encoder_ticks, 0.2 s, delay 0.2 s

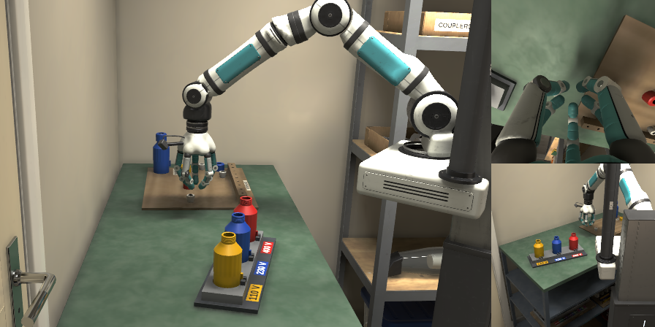R joints -22 44 84 0 51 107, 629 238 106, 0 0 -100, 10 -100 0, 30, tips 0 -23 146, 21 -7 145, 14 19 146, -13 18 145, -22 -7 146. Torso joints 728. Base. Camera -265 1391 581, 51 -81 -27, -84 -55 4
1792,2552,3007,2052,2632,3260,30,0,-23,146,21,-7,145,14,19,146,-13,18,145,-22,-7,146,728,0,0,2048

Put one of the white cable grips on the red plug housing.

1874,2663,2873,2048,2652,3188,34,0,-25,147,23,-7,146,15,20,147,-14,21,146,-24,-8,147,728,0,0,2048
